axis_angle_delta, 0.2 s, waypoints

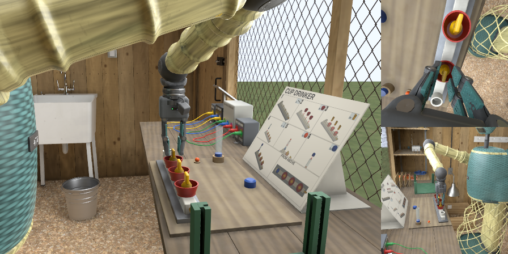R 505 283 106, 0 0 -100, -100 4 0, 26. Base. Camera 368 -652 374, 19 96 -21, 98 -19 1

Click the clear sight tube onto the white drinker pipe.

position: 0.0 0.0 3.0; rotation: -0.52 -0.17 -0.84 0.1
base: 0.0 0.0 0.0
